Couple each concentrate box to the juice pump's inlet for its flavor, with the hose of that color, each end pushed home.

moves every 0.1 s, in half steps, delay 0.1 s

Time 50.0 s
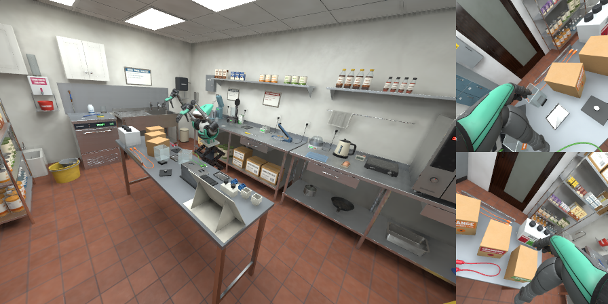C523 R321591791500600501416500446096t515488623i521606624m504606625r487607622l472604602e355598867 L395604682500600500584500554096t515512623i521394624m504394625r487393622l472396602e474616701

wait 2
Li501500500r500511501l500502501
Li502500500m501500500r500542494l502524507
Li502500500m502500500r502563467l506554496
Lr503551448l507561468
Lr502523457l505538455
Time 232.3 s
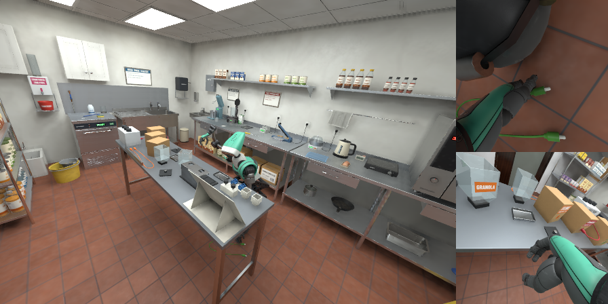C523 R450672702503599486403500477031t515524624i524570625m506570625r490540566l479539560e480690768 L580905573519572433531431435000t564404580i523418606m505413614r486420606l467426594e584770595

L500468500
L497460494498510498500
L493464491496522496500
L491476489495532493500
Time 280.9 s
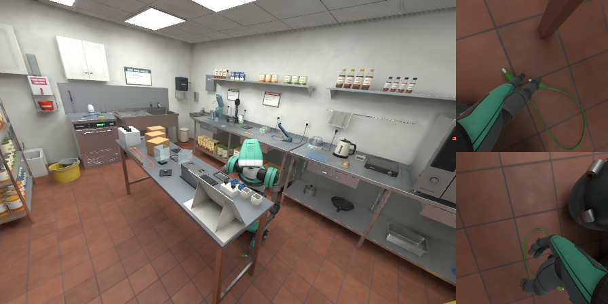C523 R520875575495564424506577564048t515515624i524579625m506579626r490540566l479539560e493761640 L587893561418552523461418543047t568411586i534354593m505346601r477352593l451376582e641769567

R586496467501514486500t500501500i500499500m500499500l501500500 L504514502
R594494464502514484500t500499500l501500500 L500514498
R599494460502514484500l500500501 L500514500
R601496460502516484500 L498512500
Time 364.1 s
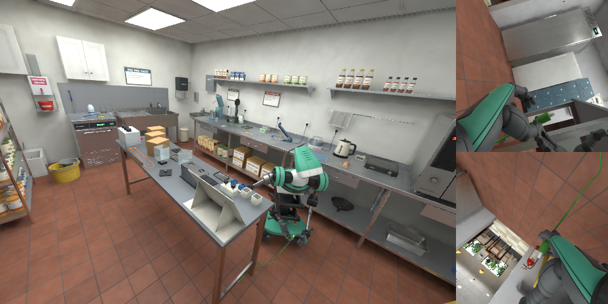C523 R670787517557462427513592463096t515464606i521630607m505630608r486631604l469625583e577738593 L688807516409462485490486599039t515480625i524426625m507426625r490460566l478461559e755772606

hold
hold
hold
hold
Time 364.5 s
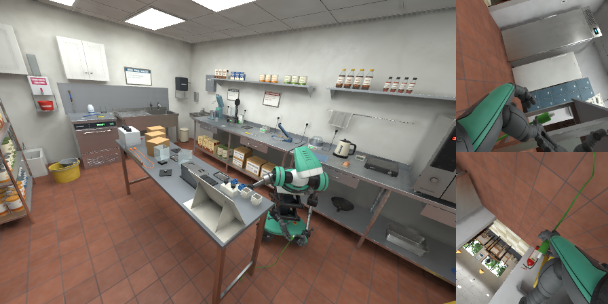C523 R670787517557462427513592463096t515464606i521630607m505630608r486631605l469625583e577738593 L689807516409462485490486598039t515480625i524426625m507426625r490460566l478461559e755772606

hold
hold
hold
Le517500492
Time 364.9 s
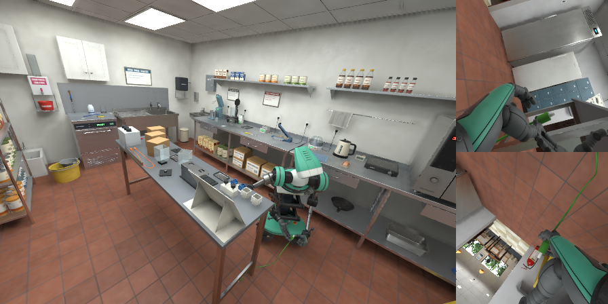C523 R670787517557462427513592463096t515464606i521630607m505630608r486631605l469625583e577738593 L689807516409462485490486598039t515480625i524426625m507426625r490460566l478461559e755772606

Le534500481
Le545498475
Le543496470
Le542496468
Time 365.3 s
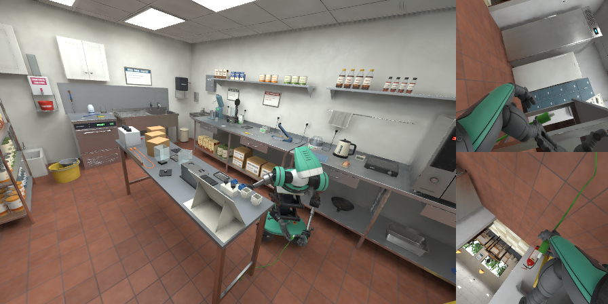C523 R670787517557462427513592463096t515464606i521630607m505630608r486631605l469625583e577738593 L689807516409462485490486598039t515480625i524426625m507426625r490460566l478461559e760772603

Le538494466
Lt500497500i500501500m500502500e534494465
L490496497496500498500t500496500
L478490496495498493500t501488498i500505500m500505499r500500498l501499499e499500488
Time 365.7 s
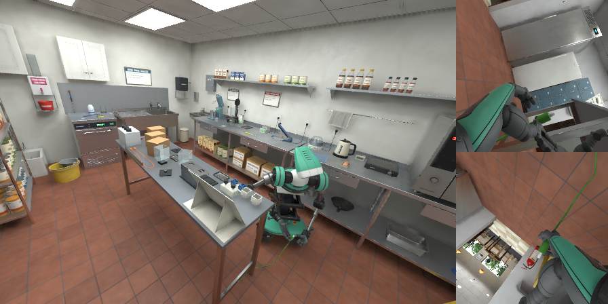C523 R670787517557462427513592463096t515464606i521630607m505630608r486631605l469625583e577738593 L689808516409462485490486599037t515479625i524426625m507427625r490460566l478461559e768771597

L469484493491496493500t500499500i500503500m500502500r499500500l501500500e488504497
Rr523495498 L465484492491496493500t500502500r500500501e482504498
L466488494493496493500r500500501l500500501
Rm478498498 L472488495
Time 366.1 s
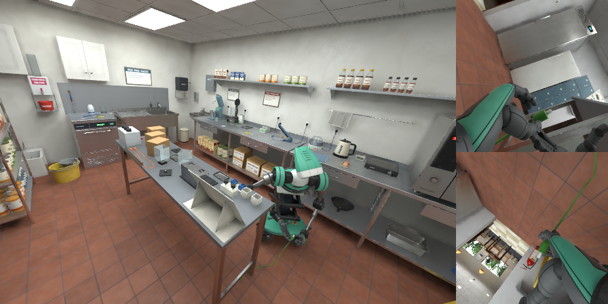C523 R670787517557462427513592463096t515464606i521630607m505630608r486630604l469625583e577738593 L682805514407466485487492599031t515476624i524430625m507429625r490460566l479461559e766771595

L476492498
Rr523497499 L480494496
L486496499
Rm478496499
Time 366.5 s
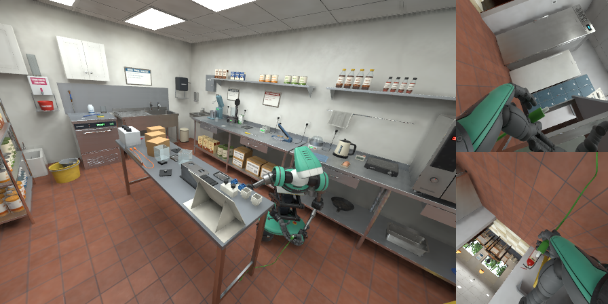C523 R670787517557462427513592463096t515464606i521630607m505632607r486630604l469625583e577738593 L677804513407467485486493599033t515477624i524430625m507429625r490460566l479461560e763772595

hold
Rm479495499r523497498
hold
Rm479495500
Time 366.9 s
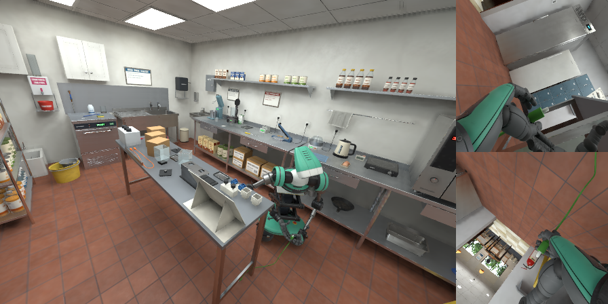C523 R670787517557462427513592463096t515464606i521630607m504632607r486630605l469625583e577738593 L677804513407467485486493599033t515477624i524430625m507429625r490460566l479461560e763772595

hold
Rm479494500 Lt500499500m500501500
L498500500t500495500i500505500m500505500
Rm479493500r524498497 L496498500m500505500
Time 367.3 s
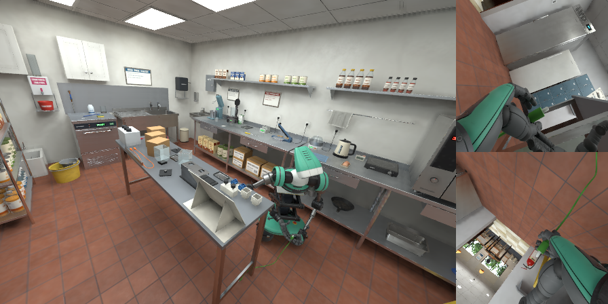C523 R670787517557462427513592463096t515464606i521630607m505632608r486630605l469625583e577738593 L677804513407467485486493599032t515477624i524430625m507430625r490460566l479461560e763772595

Rr524499497 L494498499t500495500i500505500m500505500
Lt500496500i500505500m500505500
Lt500496500i500505500m500505500
Rm479493501r524499496 Lt500501500i500505500m500506500
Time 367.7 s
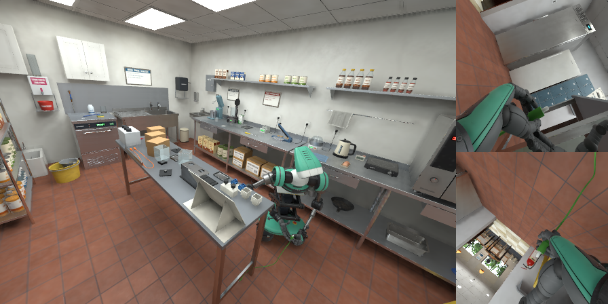C523 R670787517557462427513592463096t515464606i521630607m505631607r486630606l469625583e577738593 L676804513407467485486493599020t515471625i524437626m507436626r490460566l479461560e762772595

Lt500498499i500501499m500501499
Rr524500496 Lt501487496i499505498m499505497r500500498l500500498
Rr524500495 Lt502475492i498509497m499509495r500500497l501500497
Lt503471489i498513496m499513494r500500497
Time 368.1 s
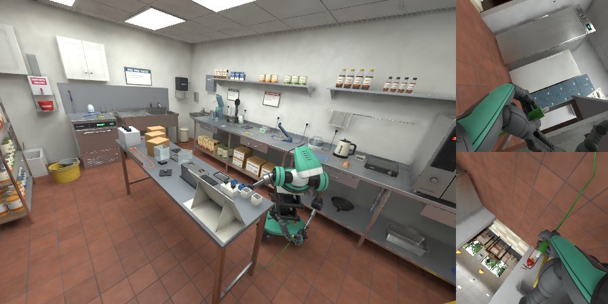C523 R670787517557462427513592463096t515464606i521630607m505631608r486630605l469625583e577738593 L676804513407467485486493599017t515470624i524438625m506438625r490460565l478461559e762772595

Rm479492501r524500495 Li498513495r500500497l501499497
Li498514495m499513494r500500497
Rr524501495 Lr500500497l500500498
R495502506 Lr500500497l500500498
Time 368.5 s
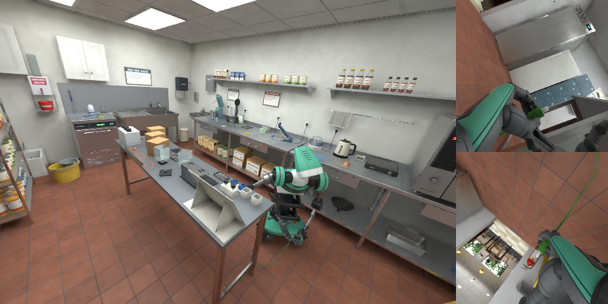C523 R670787517557462427513592463096t515464606i521630607m505631608r486630605l469625583e577738593 L676804513407467485486493599015t515469624i523439625m506438625r490460561l479460555e762772595

R490506515m479491501 Ll500500498
R477512524r524501495 Lr500499497l500499498
R464518534 L502498498
R451522541r524503494 Lt501471489m500509496l500499498
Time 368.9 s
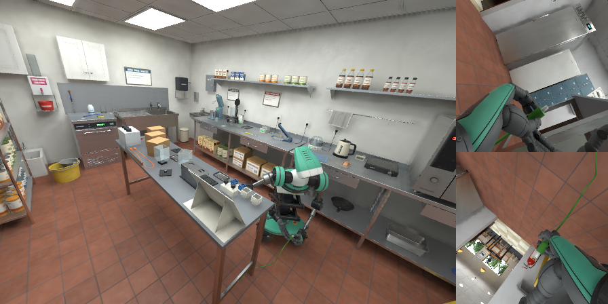C523 R667788519556461427514591462096t515464606i521630607m504629609r486629606l469625583e577737594 L676804514407467485487493599014t516470624i523440625m505442623r490459558l479460553e762772595

R449524547 L502496496498500500500t501477491m500507498r500499499
R452516537 Lt501489496i499507498l500499499
R463514530r522501495 Lt502488495i499508497m500504499r499499499
R478508518m480493500 Lt499507504i501499502m501497504r500501509l501502508
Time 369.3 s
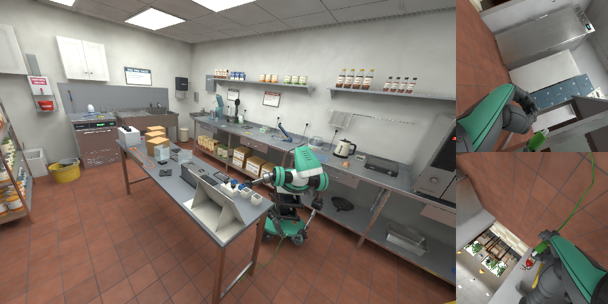C523 R657792527557462427513592463096t515464606i521630607m504630608r488631604l469625583e573731597 L676803513407467485487494599000t516454620i522446623m505450621r490458557l478459551e762772594

Rm480494500 Lt498506504i501500502m501498504
R498498500 Lt498504503m501499503
Rr522500495 Lt499499502i501504501m500502501
R500500500 Lt500496499i500503499m500502499
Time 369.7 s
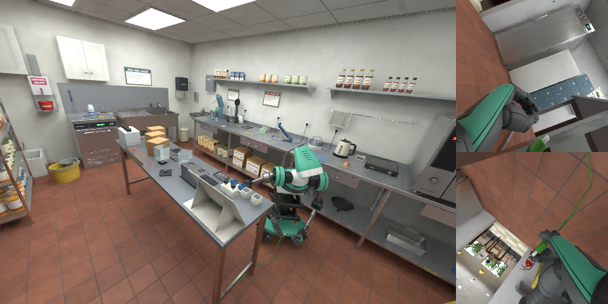C523 R655793529557462427513592463096t515464606i521630607m504630608r488632604l469625583e573729598 L676803513407467485487494599000t515459624i523445626m506448625r490460566l479461559e762772595

Lt502484494i498509496m499508496r500500498l500500498
Rm480494501 Lt503474488i496513494m499513493r500500497
Lt502481492i498510496m499510495l501500497
Lt501491497i499506498m501505498r500500497l501499497
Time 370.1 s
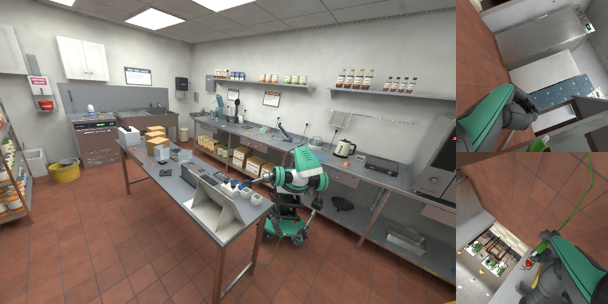C523 R655793529557462427513592463096t515464606i521630607m504630608r488631604l469625583e573729598 L676803513407467485487494599000t515454623i523449625m505451624r490460564l479461557e762772595

Lt501500500i501501500m501500500r500500497
Rm479494501r522499496 Lr500500497l500500498
L500500502t500500499i499500500m499500500
L497502506504502498500t500507500i501494501m500493501r500500501l500500501
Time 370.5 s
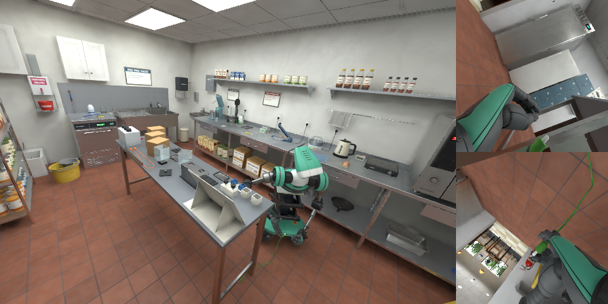C523 R655793529557462427513592463096t515464606i521630607m504630608r487631604l469625583e573729598 L676803513407467485487494599000t515457624i524448626m505449625r491460560l479460554e762772595

L495504510508502497500t500517501i501485501m501483501r500501503l500500502
L492506515510504497500t500521500i501480500m501480500r500502503l499499504
Rm479495501 L490510521515504495500t500515500i499486499r500500502l500500503
L487514525519506494500r500500502
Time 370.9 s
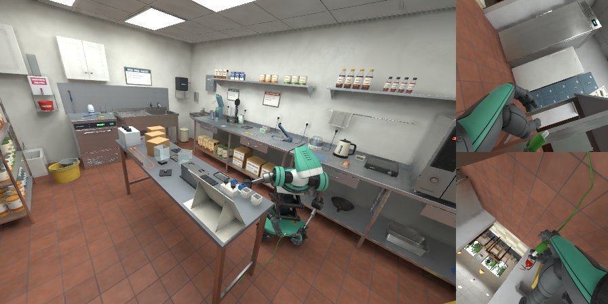C523 R655793529557462427513592463096t515464606i521630607m504630608r487631604l469625583e573729598 L675805516406469486489488599027t515474624i525432626m506432626r491461563l478460557e764772596

L487514527521506492500
Rm480495500 L487514529521508492500r500500502l500501501
L487512527521506494500
Rr522499497 L490510523517506494500r499499501
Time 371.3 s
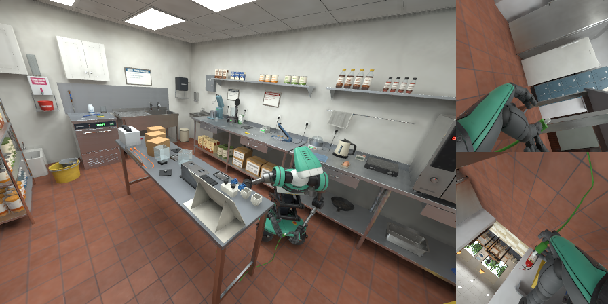C523 R655793529557462427513592463096t515464606i521630607m504630609r487631604l469625583e573729598 L672808521404476486492474596035t515478624i524428625m506428625r491461565l479461559e767771600

Rm480495499 L492510519513504495500
L493506511510504497500
Rr522498497 L491502507
L488498503
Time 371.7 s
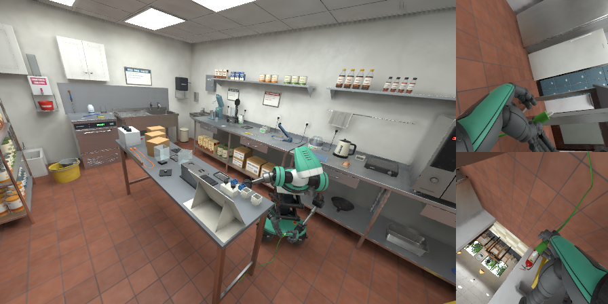C523 R655793529557462427513592463096t515464606i521630607m504630608r488632604l469625583e573730598 L670810525403480487494466594035t515478624i524428625m506428625r490460566l478461559e769770602

L484498500500500498500
Rr521498497 L480496498
L478496496500500500500
Rr521497497 L478496498
